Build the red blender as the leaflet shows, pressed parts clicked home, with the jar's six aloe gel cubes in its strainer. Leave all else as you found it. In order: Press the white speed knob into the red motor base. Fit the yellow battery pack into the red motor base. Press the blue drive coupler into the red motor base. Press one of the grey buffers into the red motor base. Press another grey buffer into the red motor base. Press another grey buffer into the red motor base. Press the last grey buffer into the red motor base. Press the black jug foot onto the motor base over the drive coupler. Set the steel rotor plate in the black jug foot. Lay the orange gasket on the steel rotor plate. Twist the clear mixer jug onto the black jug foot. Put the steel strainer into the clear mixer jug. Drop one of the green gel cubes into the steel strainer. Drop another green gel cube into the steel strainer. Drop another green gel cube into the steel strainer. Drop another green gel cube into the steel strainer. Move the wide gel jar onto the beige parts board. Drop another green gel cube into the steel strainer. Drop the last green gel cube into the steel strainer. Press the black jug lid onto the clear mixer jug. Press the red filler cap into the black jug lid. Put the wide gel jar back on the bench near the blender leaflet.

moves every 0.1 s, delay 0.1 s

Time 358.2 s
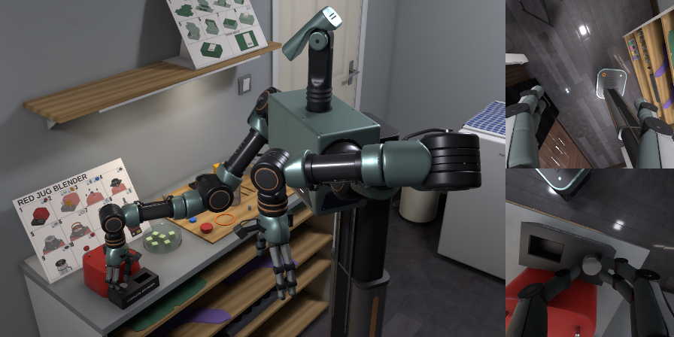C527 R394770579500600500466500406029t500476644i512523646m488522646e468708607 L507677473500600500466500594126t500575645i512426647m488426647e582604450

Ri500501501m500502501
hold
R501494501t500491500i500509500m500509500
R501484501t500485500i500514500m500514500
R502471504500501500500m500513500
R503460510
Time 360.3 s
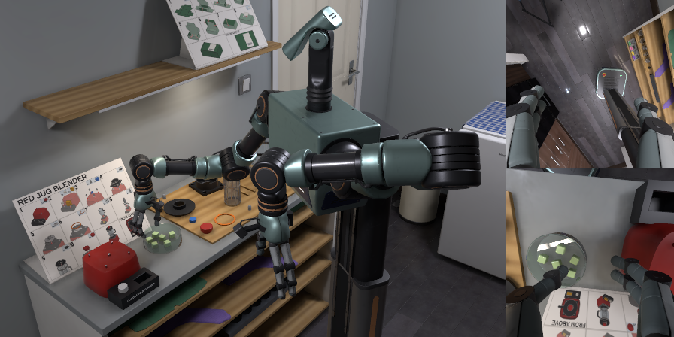C527 R406759637500600499445500417062t500460645i512538647m488539647e482710661 L507677473500600500466500594126t500575645i512426647m488426647e582604450

R501499500
hold
B498497498
B494489491
B486477481
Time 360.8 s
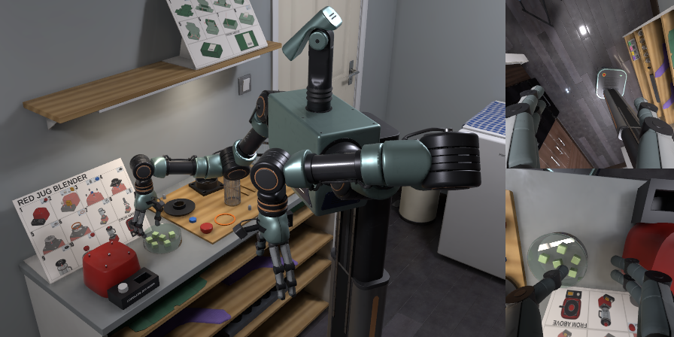C527 R407759638500600500445500417062t500460645i512538647m488539647e483710664 L507678473500600500466500594126t500575645i512426647m488426647e581604452

B479466472
B473457465
B469451460
B466447456
B467448456
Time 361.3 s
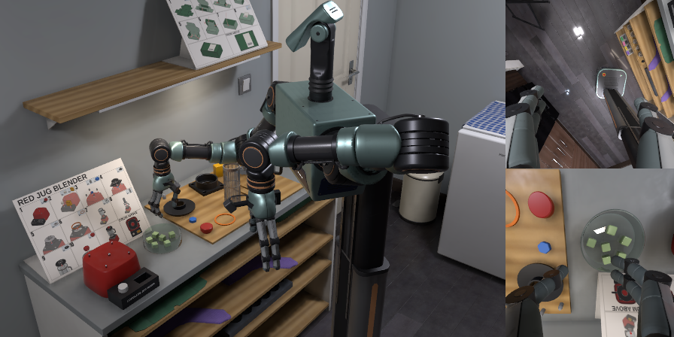C527 R422759681500600500435500424062t500460645i512538647m488539647e502710699 L500677505500600500478500598126t500575645i512426647m488426647e571604476

B469452460
B472457464
B478466471
B485476478
B493488489
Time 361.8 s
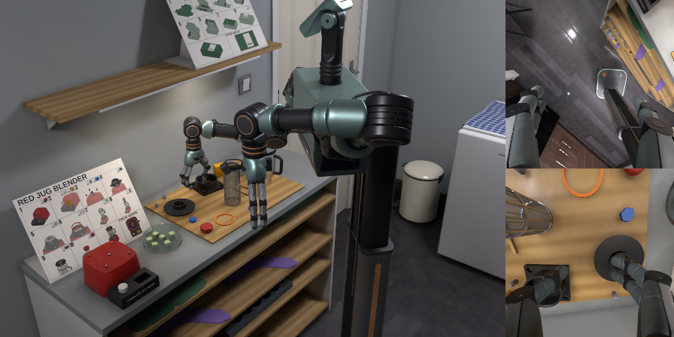C527 R442759721500600499426499433062t500460645i512538647m488539647e521710725 L499677537500600500490500600126t500575645i512426647m488426647e565604496

hold
hold
hold
hold
hold
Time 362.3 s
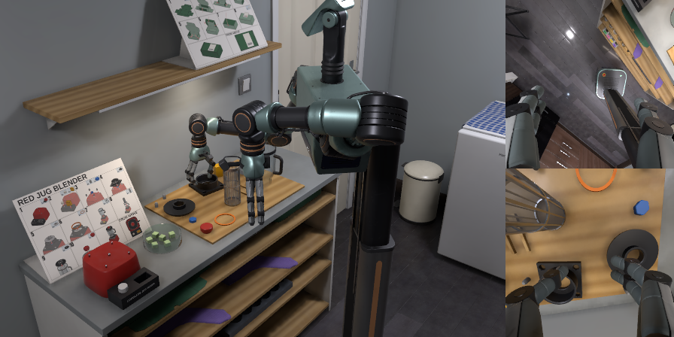C527 R445759725500600500425500434062t500460645i512538647m488539647e524710728 L497678540500600500492500600126t500575645i512426647m488426647e564604499

hold
hold
hold
hold
hold
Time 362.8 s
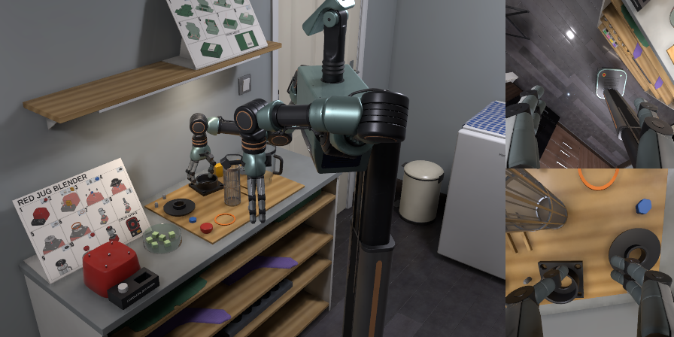C527 R445759726500600500425500434062t500460645i512538647m488539647e524710729 L498677541500600500492500600126t500575645i512426647m488426647e564604499

R504500511500501500500
R508501526500503500500
R513502541500505500500
R515502551500506500500
R516503556500507500500
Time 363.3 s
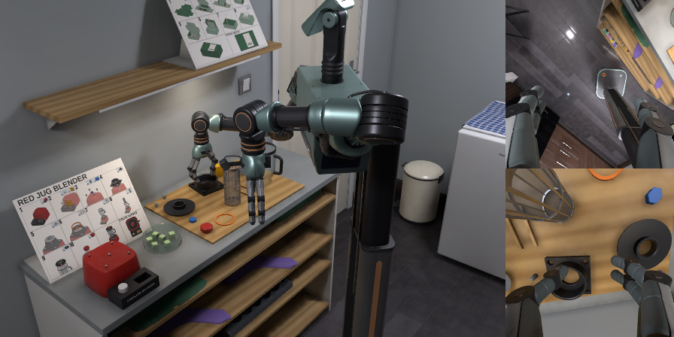C527 R448760738501600500421500438062t500460645i512538647m488539647e528702740 L498677541500600500492500600126t500575645i512426647m488426647e564604499

R515503554500507501500
R516503555500507501500
R516503554500507500500
R515502551501506500500
R513502545501505500500
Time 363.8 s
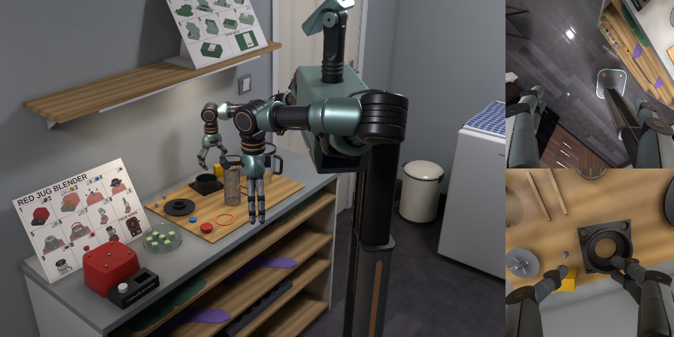C527 R455762765500600499415500448062t500460645i512538647m488539647e532692750 L498677541500600500492500600126t500575645i512426647m488426647e564604499

R511501536501504500500
R507500524500503500500
R505500512
hold
hold
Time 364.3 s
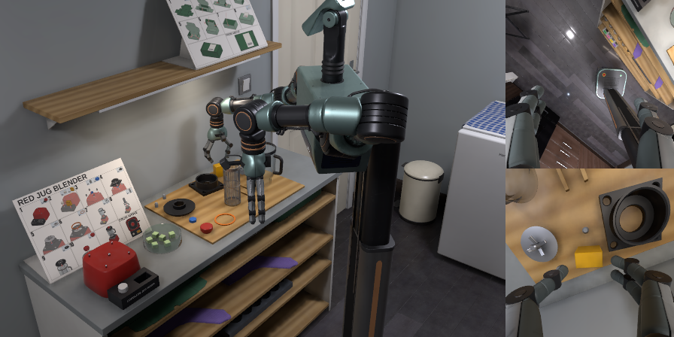C527 R459763782500600499412500453062t500460645i512538647m488539647e531688753 L498677541500600500492500600126t500575645i512426647m488426647e564604499

hold
hold
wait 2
R501498498
hold
hold
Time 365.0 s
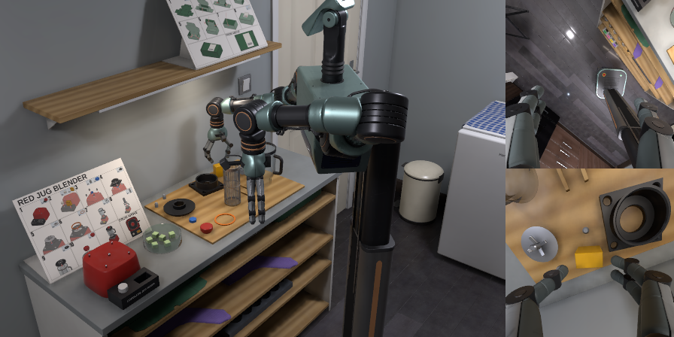C527 R459762781500600500412500453062t500460645i512538647m488539647e532687753 L498677541500600500492500600126t500575645i512426647m488426647e564604499

hold
R501499500
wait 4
R502505500
R502512500501500501500
R501516500
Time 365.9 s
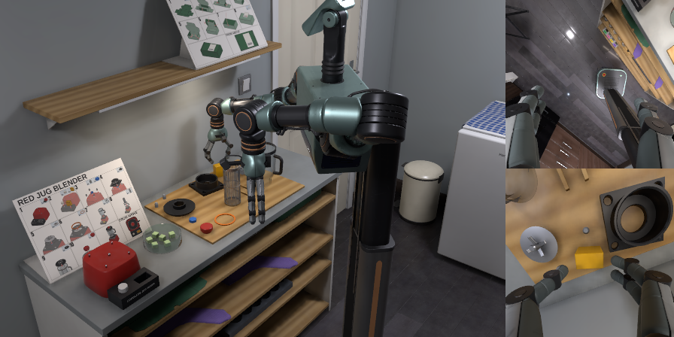C527 R459765781500600500412500453062t500460645i512538647m488539647e531689752 L498677541500600500492500600126t500575645i512426647m488426647e564604499

R501517500
R501515499
R501512499
R501507500
hold
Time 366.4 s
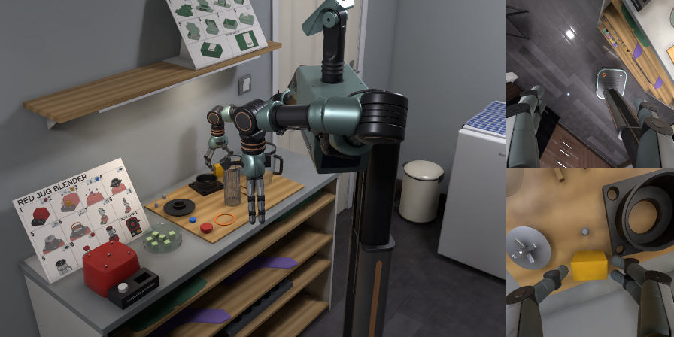C527 R459773781500600500412500453062t500460645i512538647m488539647e529693749 L498677541500600500492500600126t500575645i512426647m488426647e564604499

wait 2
Rt500505500i500495500m500495500
hold
Rt500505500i500495500m500495500
Rt500505500i500495500m500495500
Rt500505500i500495500m500495500
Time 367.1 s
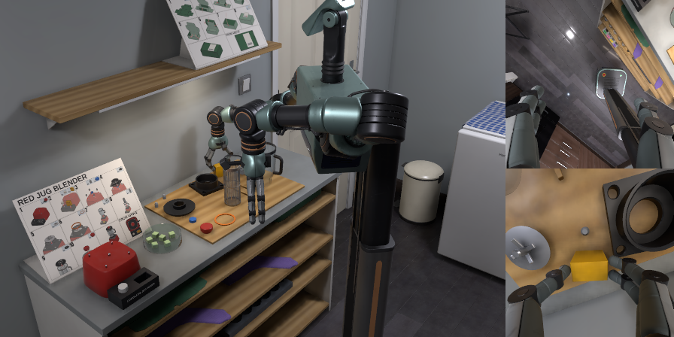C527 R459773782500600501412500453052t500465645i512534647m488534647e529693749 L498677541500600500492500600126t500575645i512426647m488426647e564604499

Rt500505500i500495500m500495500
Rt500500501i500499500m500499500
Rt500515496i500488497m500488497
Rt500531489i500476493m500476493
Rt500542480i500467488m500467488
R501492499t500540481
R500480498t500541480i500466487m500467488
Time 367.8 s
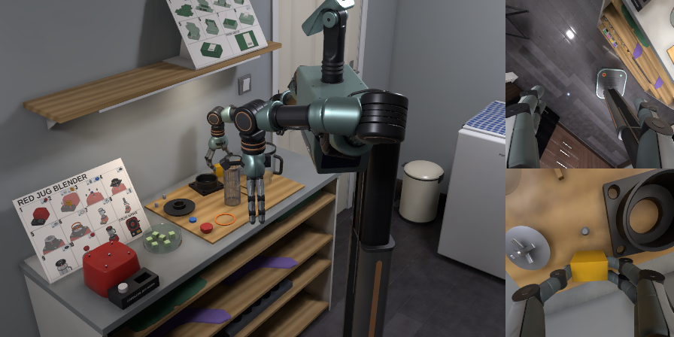C527 R459773782500600500412500453043t500470645i512530646m488530646e529693749 L498677541500600500492500600126t500575645i512426647m488426647e564604499

R497468490
R492462477t500540481
R487463464499499500500
R483473455499498500500
R479481449500498500500
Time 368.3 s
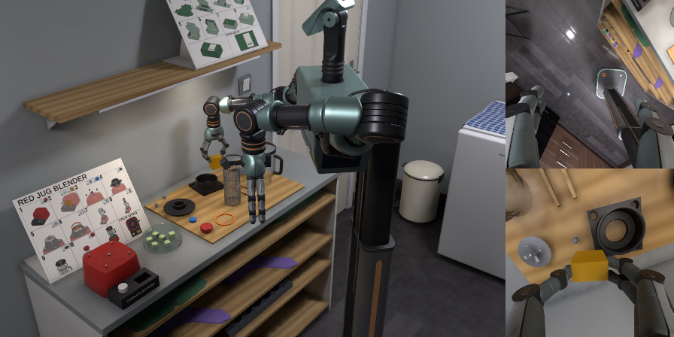C527 R454756768499600500412500452043t500470645i512530646m488530646e532688753 L498677541500600500492500600126t500575645i512426647m488426647e564604499

R478486447
R479488448499499500500
R479488448499498500500
R480488449500498500500
R482489453500498500500
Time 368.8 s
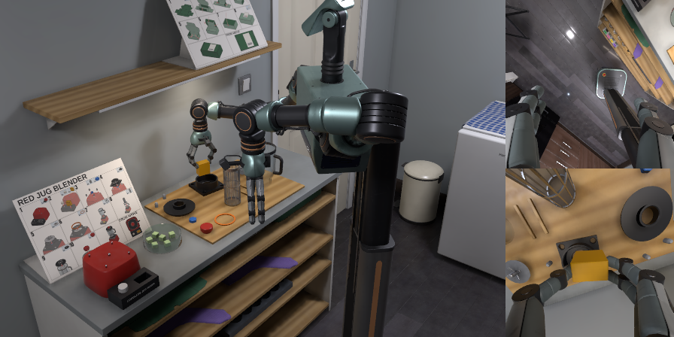C527 R444750743500600500414500450043t500470645i512530646m488530646e524699742 L498677541500600500492500600126t500575645i512426647m488426647e564604499

R485490461
R489492472
R494495483
R499498493
hold
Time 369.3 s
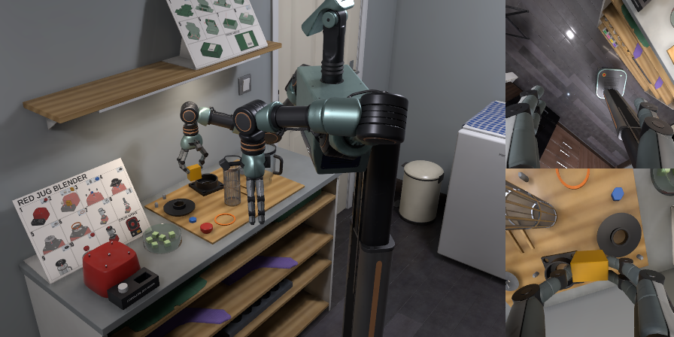C527 R437747727500600500414500449043t500470645i512530646m488530646e515706728 L498677541500600500492500600126t500575645i512426647m488426647e564604499

hold
hold
R501498500500499500500
B500501501
B502508509
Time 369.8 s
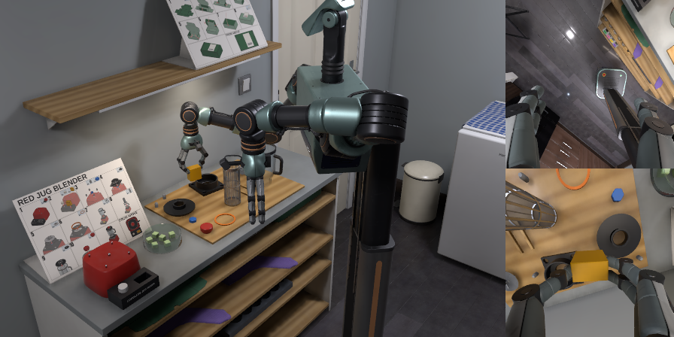C527 R437747727500600500415500448043t500470645i512530646m488530646e515706728 L498677541500600500492500600126t500575645i512426647m488426647e564604499

R501499500 B506522523
B510538539
B513549550
B514555557
B514555556
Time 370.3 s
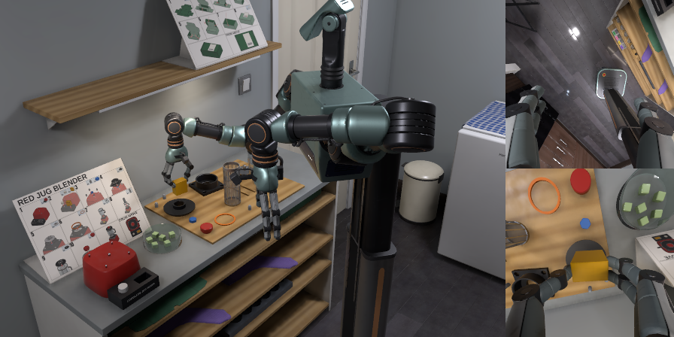C527 R423747694500600499422500438043t500470645i512530646m488530646e503707707 L506677517500600500480500598126t500575645i512426647m488426647e575605485

B512549550
B509537539
B505521524
hold
hold
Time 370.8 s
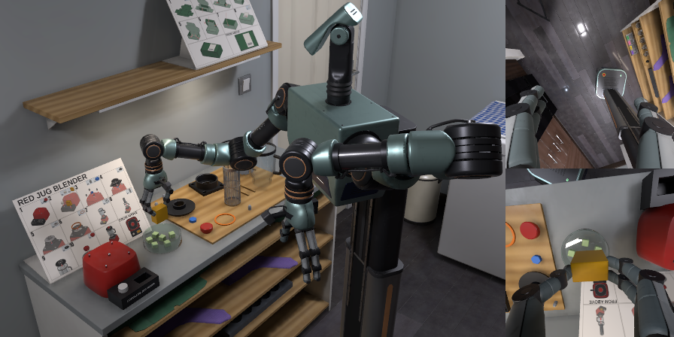C527 R414746650500600501431500427043t500470645i512530646m488530646e488706673 L521678486500600501466499594126t500575645i512426647m488426647e595604465

hold
hold
hold
hold
hold
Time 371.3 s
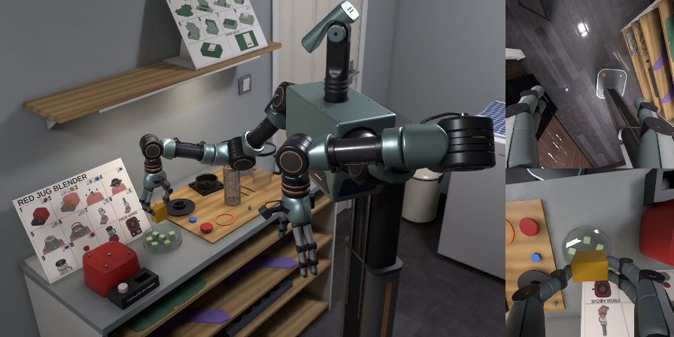C527 R413747652500600500431500427043t500470645i512530646m488530646e488706673 L520677489500600500467500594126t500575645i512426647m488426647e595604466

hold
hold
hold
R500495490499500504500
R499490476497499509500
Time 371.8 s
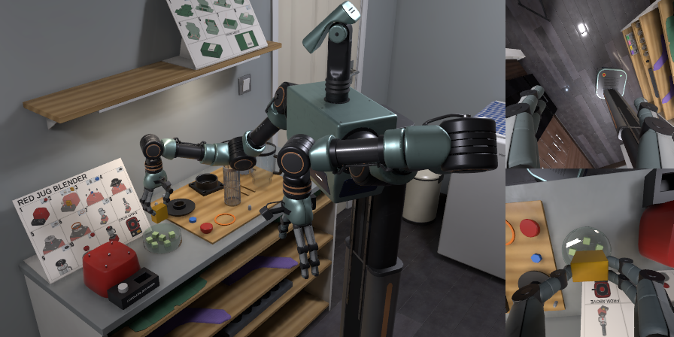C527 R413747652499600500431499428043t500470645i512530646m488530646e488706673 L520677489500600500467500594126t500575645i512426647m488426647e595604465

R498487462496499513500
R497486452496499515500
R496488447497498513500
R494492444498498509500
R493498444499498503500
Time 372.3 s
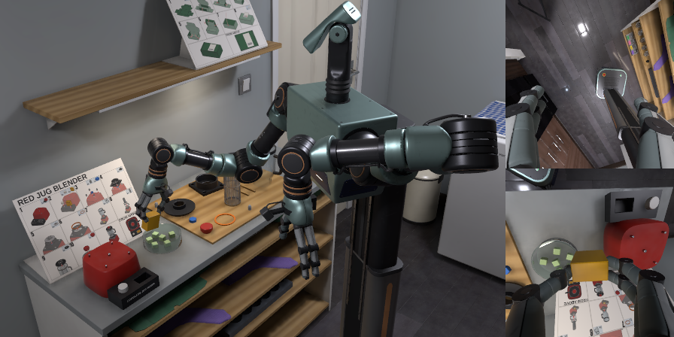C527 R411741629477597493435480426043t500470645i512530646m488530646e492713663 L520677488500600500466500594126t500575645i512426647m488426647e595604465

R492504444501498497500
R492511447503498491500
R493517450504498487500
R495526458504499486500
R497531471504499488500
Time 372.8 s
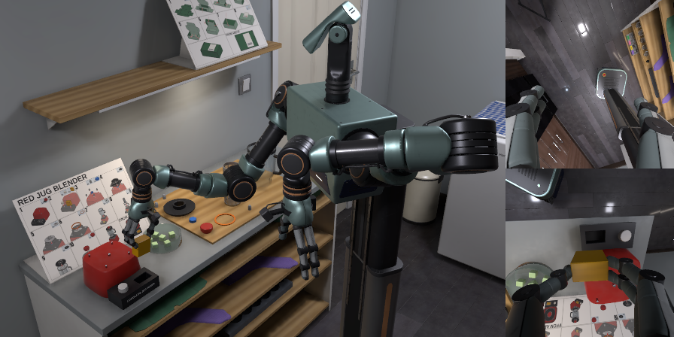C527 R407748600491600497436492424043t500470645i512530646m488530646e486712629 L520677488500600500466500594126t500575645i512426647m488426647e595604465

R499529485502499493500
R500522495
R501511501
hold
R501499501
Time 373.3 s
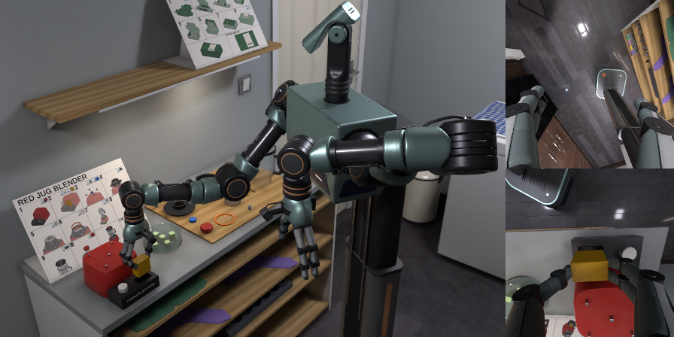C527 R406759594499600500436500423043t500470645i512530646m488530646e481706621 L520677488500600500466500594126t500575645i512426647m488426647e595604465

hold
hold
hold
hold
hold
hold
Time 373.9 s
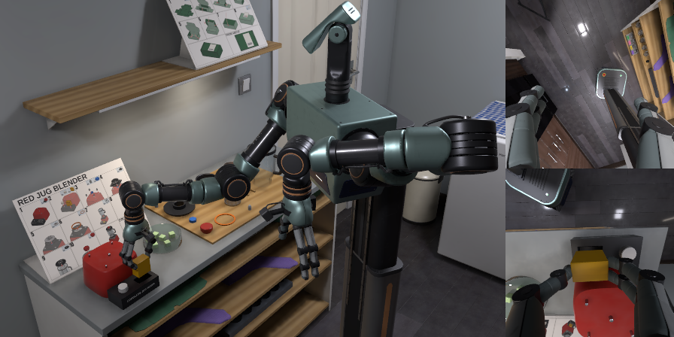C527 R406760593499600500436499423043t500470645i512530646m488530646e481707622 L520677488500600500466500594126t500575645i512426647m488426647e595604465

R501503500500501499500
R501508498501502499500
R501511498
R501512500500501500500
R501511501
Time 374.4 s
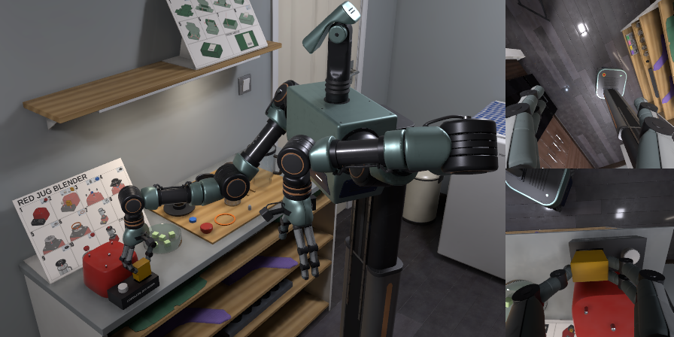C527 R406764593500600501435501424043t500470645i512530646m488530646e481706621 L520677488500600500467500594126t500575645i512426647m488426647e595604465

R501509501
R501505501
hold
hold
R502501501t500542478i500464486m500465486
R502504501
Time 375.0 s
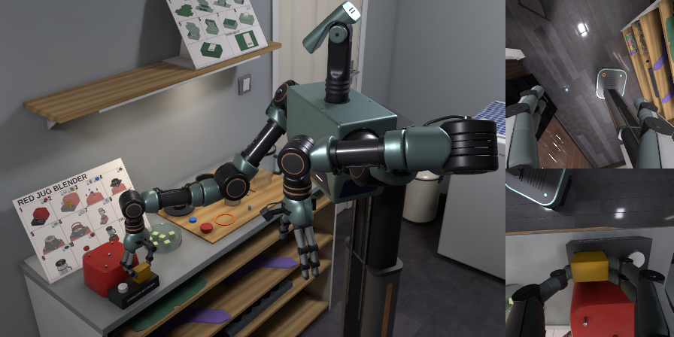C527 R406767593500600501434500425043t500470645i512530646m488530646e481706621 L520677488500600500467500594126t500575645i512426647m488426647e595604465

R501506501t500543477i500463485m500464486
R501508501
R502510501
R501510501
R501510501
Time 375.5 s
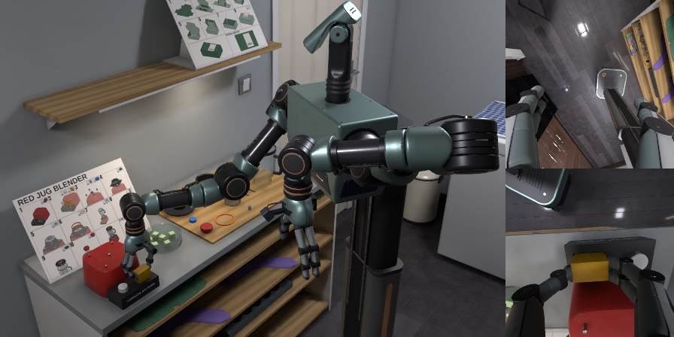C527 R406769593500600501434500425043t500470644i512530646m488530646e480705621 L521677488500600500467500594126t500575645i512426647m488426647e595604465

R502512501
R502515501
R502517502
R502519502
R503520501
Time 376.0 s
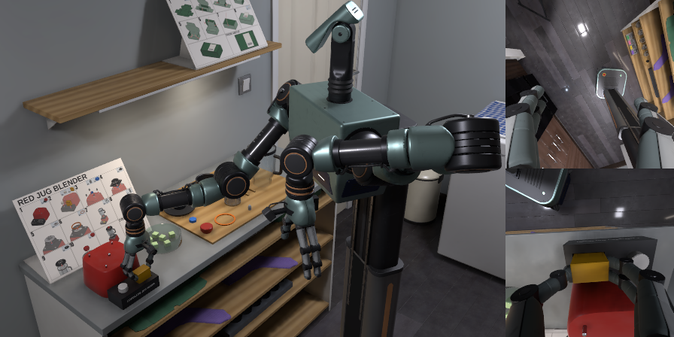C527 R406772593499600501435500424043t500470644i512530646m488530646e479705621 L521677488500600500467500594126t500575645i512426647m488426647e595604465

R502514501
R502516502
R502517502
hold
hold
